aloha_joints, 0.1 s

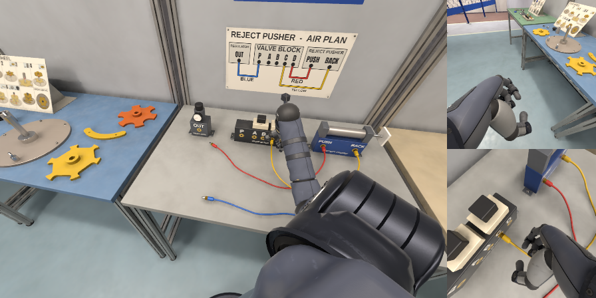R joints 5 28 39 103 10 -107 105, 401 -596 91, 58 11 -81, -55 -67 -49, 14, tips 17 27 106, 17 68 108, 7 44 74, -10 41 65, -22 40 59. L joints -23 58 38 130 62 -71 68, 437 384 238, 28 -52 -81, -82 -57 8, 14, tips 17 -26 107, 17 -68 108, 7 -43 74, -10 -40 66, -21 -39 60. Torso joints 781. Base. Head -42 45. Camera 110 -55 635, 52 -47 -71, -67 -74 0
[-0.406, 1.007, 0.662, 2.277, 1.085, -1.247, 1.178, 0.15, 0.017, -0.026, 0.107, 0.017, -0.068, 0.108, 0.007, -0.043, 0.074, -0.010, -0.040, 0.066, -0.021, -0.039, 0.060, 0.090, 0.492, 0.675, 1.799, 0.169, -1.869, 1.835, 0.15, 0.017, 0.027, 0.106, 0.017, 0.068, 0.108, 0.007, 0.044, 0.074, -0.010, 0.041, 0.065, -0.022, 0.040, 0.059, 0.781, 0.000, 0.000, 0.000, -0.736, 0.790]

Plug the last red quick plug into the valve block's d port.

[-0.406, 1.007, 0.661, 2.276, 1.085, -1.246, 1.179, 0.15, 0.017, -0.026, 0.107, 0.017, -0.068, 0.108, 0.007, -0.043, 0.073, -0.010, -0.040, 0.066, -0.021, -0.039, 0.060, 0.068, 0.475, 0.534, 1.931, 0.129, -1.892, 1.842, 0.15, 0.017, 0.026, 0.107, 0.017, 0.068, 0.108, 0.007, 0.044, 0.073, -0.010, 0.040, 0.066, -0.021, 0.039, 0.060, 0.781, 0.000, 0.000, 0.000, -0.734, 0.790]
